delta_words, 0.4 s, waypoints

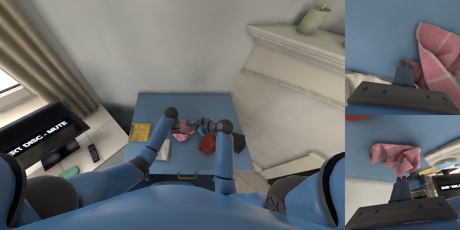R 114 680 373, -58 71 41, -57 1 -82, 2. L 0 797 396, 3 100 1, 100 -3 8, 2. Base. Head 0 56. Camera 988, 0 83 56, 100 0 0

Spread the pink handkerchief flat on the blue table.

R right 1 up 6 away 3 tipleft 1 close 2 L left 6 up 8 away 2 tipaway 1 ccw 4 close 2 B500500500
